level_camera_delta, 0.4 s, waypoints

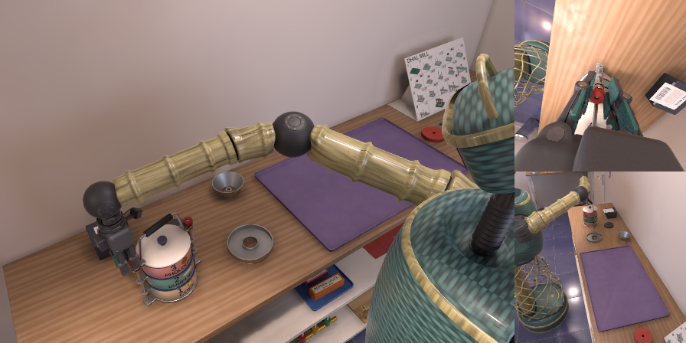R -373 876 672, 0 100 -1, -64 1 77, 25. Base. Camera 1087, -2 65 76, 100 3 0

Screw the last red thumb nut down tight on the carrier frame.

R495500512501581500475 B500500500
